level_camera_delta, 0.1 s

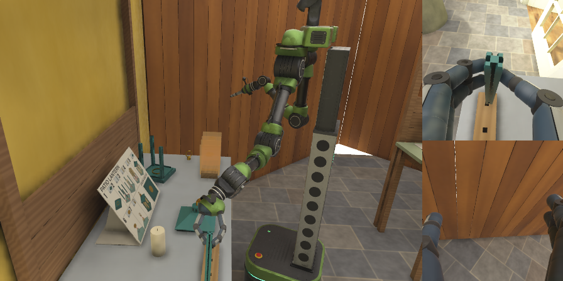R 221 477 2145, -37 37 85, 80 -33 50, 126, tips 0 -75 146, 12 74 147, -12 74 147. L 9 646 756, -5 54 -84, -100 0 6, 11, tips 0 14 144, 12 -14 146, -12 -14 146. Base. Camera 875, 1 37 93, 100 -2 0

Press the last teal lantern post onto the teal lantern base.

R500500500500500500500i500500500m500500500 L500499500500500500489t500468480i500527486m500529485 B500500500
